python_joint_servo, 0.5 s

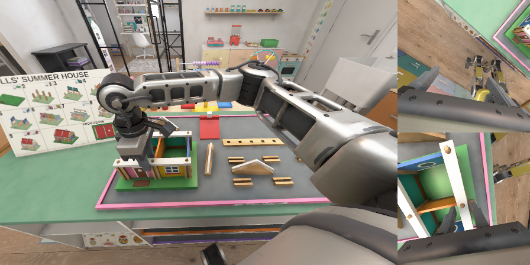R joints 89 16 -87 100 -90 94 17, 391 -2 116, -1 -1 -100, -92 39 0, 36. L joints 20 115 18 125 -47 104 -140, 243 323 318, 0 0 -100, 0 -100 0, 110. Torso joints 357. Base. Head -25 42. Camera 116 -35 437, 67 -32 -67, -42 -91 0
right.servo_j([1.562, 0.274, -1.517, 1.737, -1.564, 1.636, 0.298])
right.gripper.move(0.036)
left.servo_j([0.352, 2.010, 0.306, 2.181, -0.817, 1.823, -2.440])
left.gripper.move(0.110)
torso.move(0.357)
base.move(0.000, 0.000, 0.000)
head.move(-0.437, 0.732)

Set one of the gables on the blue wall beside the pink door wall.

right.servo_j([1.612, 0.330, -1.466, 1.775, -1.503, 1.691, 0.163])
right.gripper.move(0.044)
base.move(0.000, 0.000, 0.001)
